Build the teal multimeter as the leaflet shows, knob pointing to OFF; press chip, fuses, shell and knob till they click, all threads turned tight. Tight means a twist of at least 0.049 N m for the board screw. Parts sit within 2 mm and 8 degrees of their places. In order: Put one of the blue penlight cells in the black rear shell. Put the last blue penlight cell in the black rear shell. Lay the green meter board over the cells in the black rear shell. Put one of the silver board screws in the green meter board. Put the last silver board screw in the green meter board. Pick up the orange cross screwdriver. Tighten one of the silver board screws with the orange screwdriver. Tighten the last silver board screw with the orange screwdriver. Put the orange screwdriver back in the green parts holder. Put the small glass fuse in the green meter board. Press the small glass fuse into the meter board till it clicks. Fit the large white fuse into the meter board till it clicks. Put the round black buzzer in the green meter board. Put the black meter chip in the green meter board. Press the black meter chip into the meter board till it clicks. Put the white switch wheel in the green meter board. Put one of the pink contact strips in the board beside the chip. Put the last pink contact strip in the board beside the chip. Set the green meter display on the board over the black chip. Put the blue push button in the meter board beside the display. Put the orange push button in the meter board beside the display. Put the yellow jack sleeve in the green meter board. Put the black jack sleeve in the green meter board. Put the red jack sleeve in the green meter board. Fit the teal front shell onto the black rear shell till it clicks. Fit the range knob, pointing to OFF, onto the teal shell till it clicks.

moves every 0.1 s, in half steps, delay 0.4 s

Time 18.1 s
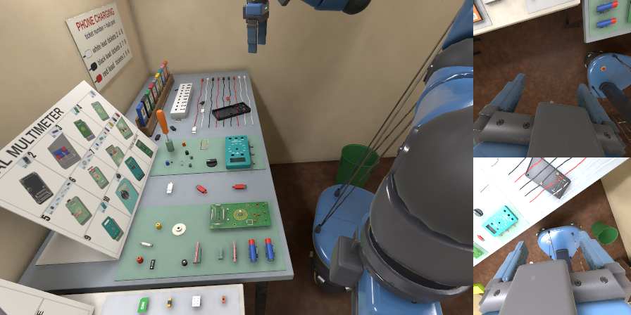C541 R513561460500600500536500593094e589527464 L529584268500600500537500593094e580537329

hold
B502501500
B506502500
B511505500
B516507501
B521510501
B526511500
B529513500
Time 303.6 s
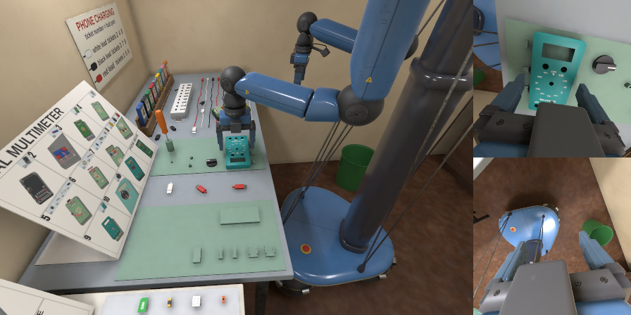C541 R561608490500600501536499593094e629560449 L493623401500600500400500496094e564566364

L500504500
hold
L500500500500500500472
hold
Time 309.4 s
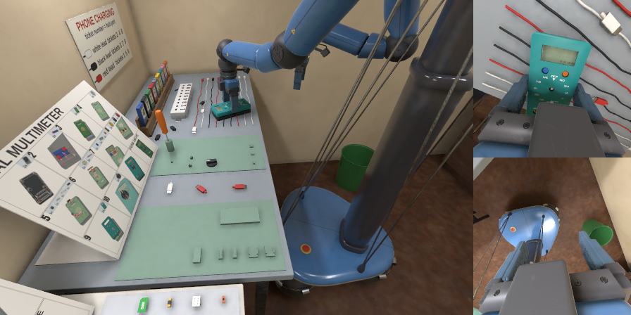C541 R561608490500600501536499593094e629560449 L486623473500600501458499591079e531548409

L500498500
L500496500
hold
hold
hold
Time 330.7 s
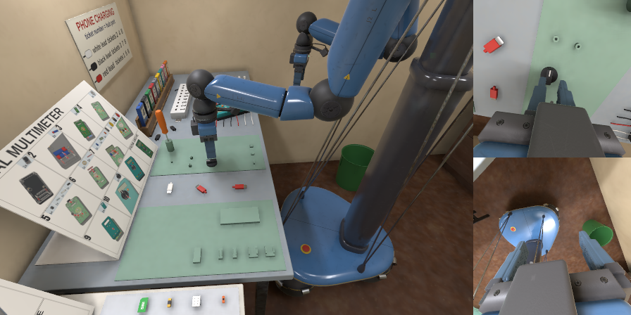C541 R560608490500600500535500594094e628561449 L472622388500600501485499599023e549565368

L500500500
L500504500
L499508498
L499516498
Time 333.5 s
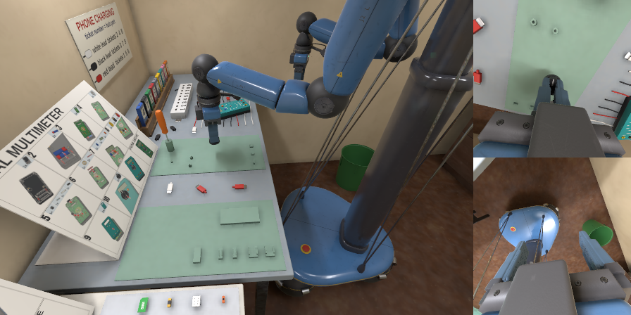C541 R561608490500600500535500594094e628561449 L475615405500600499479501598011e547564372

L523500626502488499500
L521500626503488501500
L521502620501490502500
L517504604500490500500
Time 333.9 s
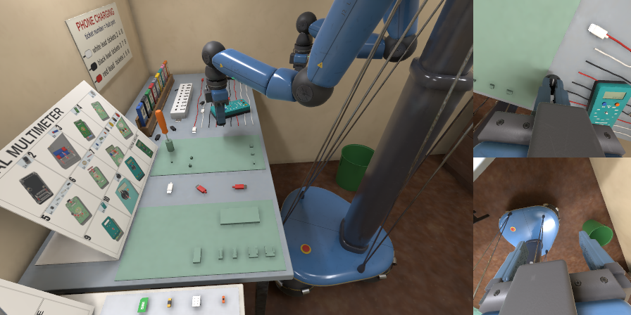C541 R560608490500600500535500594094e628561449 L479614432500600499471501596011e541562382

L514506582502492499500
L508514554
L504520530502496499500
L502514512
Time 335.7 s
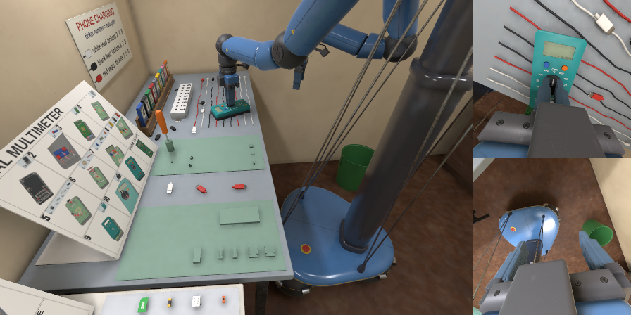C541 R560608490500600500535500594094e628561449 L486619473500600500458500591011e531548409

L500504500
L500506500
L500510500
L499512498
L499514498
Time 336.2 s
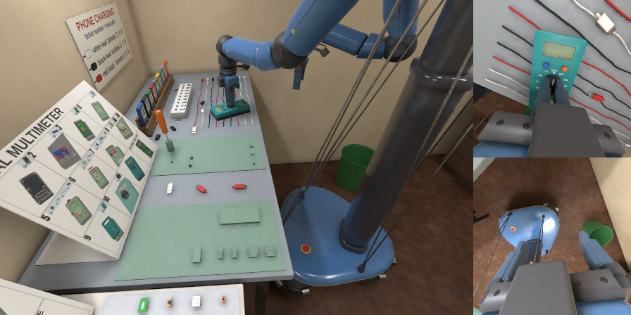C541 R560608490500600500535500594094e628561449 L486620473500600500458500591011e531548409

L501516497
L501518497
hold
hold
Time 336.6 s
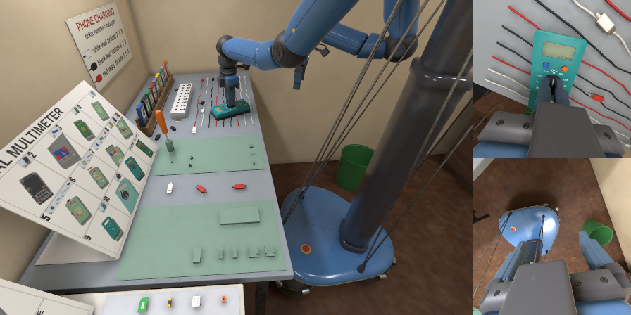C541 R561607490500600500535500594094e628561449 L486620473500600500458500591011e531548409

L500508500
L500502500500500500510
L500500500500500500507
hold
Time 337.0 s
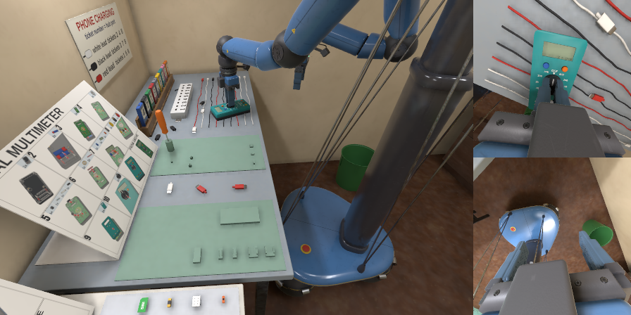C541 R561608490500600500535500594094e628561449 L486620473500600500458500591011e531548409

hold
hold
hold
hold
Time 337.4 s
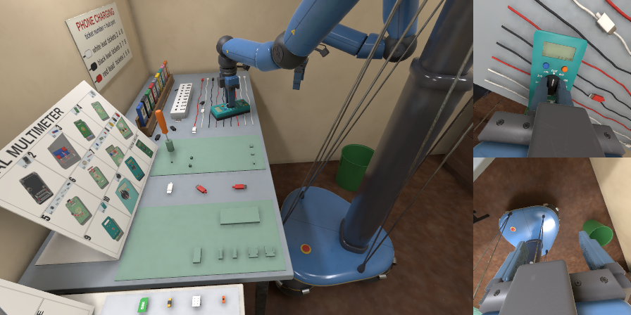C541 R560608490500600500535500594094e628561449 L486621473500600500458500591021e532548409

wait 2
L501488497
L502472493
L498448477
L496430457500500500540
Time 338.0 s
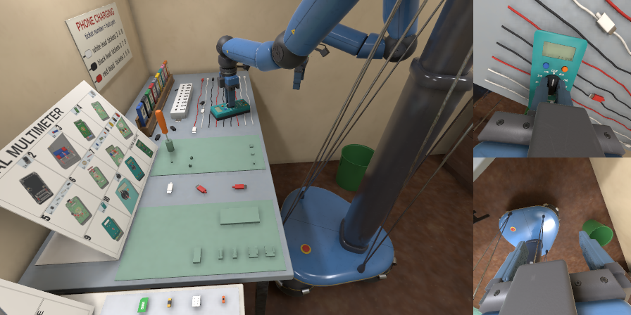C541 R560608490500600500535500594094e628561449 L486620473500600500458500591018e531548409

L495428430500500500540
L491434408497500499540
L491456389497500499540
L490478381499500498540
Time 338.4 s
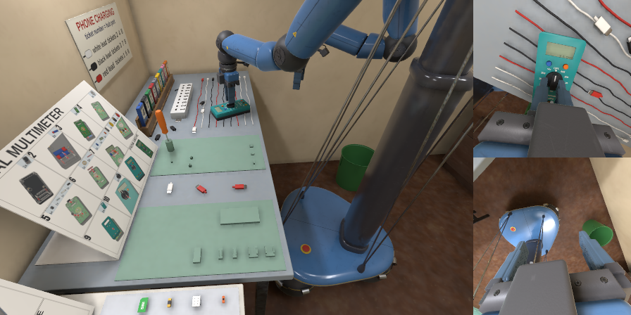C541 R560608490500600500535500594094e628561449 L486614471500600500458500591018e533550406

L492492393499500498540
L492498412498500501536
L495502438
L498502465
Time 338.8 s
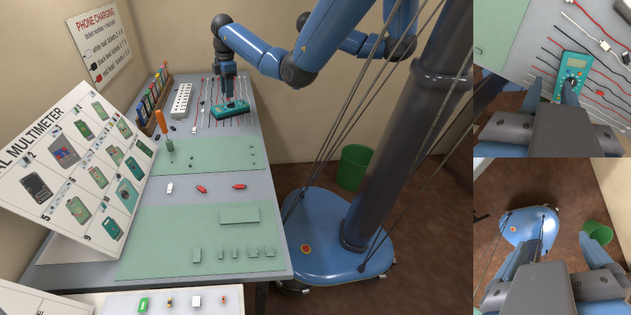C541 R561608490500600500535500594094e628561449 L484600452500600501458499591044e537557394

L499500484
hold
hold
hold
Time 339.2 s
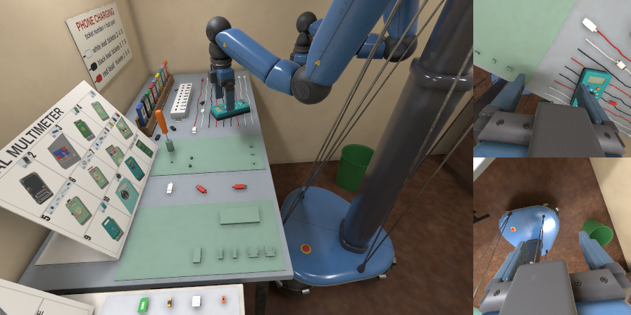C541 R560608490500600500535500594094e628561449 L483599432500600501458499591094e542562382

hold
hold
hold
hold
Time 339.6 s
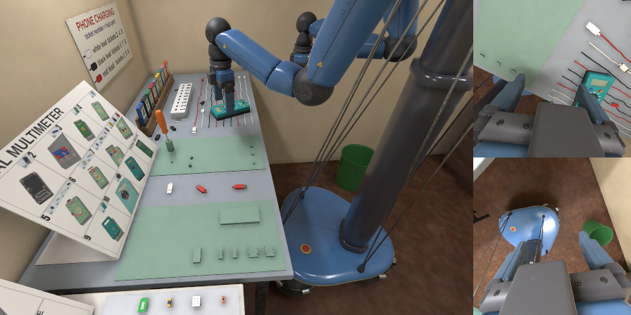C541 R560608490500600500535500594094e628561449 L483599431500600500458500591094e542562382

hold
hold
hold
hold
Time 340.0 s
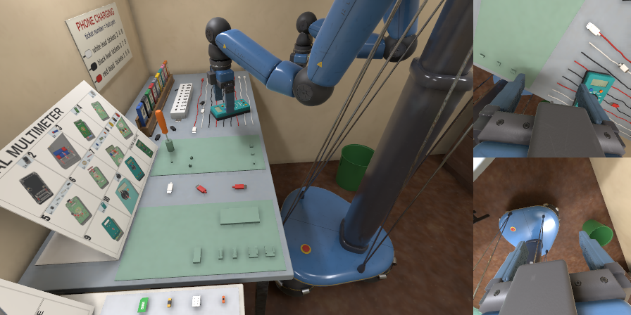C541 R561608490500600500535500594094e628561449 L483599431500600500458500591094e542562382

hold
hold
hold
hold
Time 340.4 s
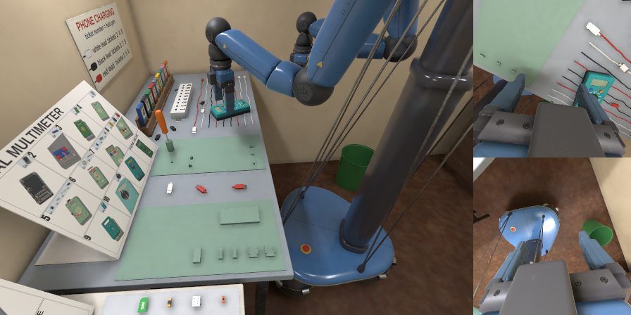C541 R561608490500600500535500594094e628561449 L483599431500600500458500591094e542562382

done
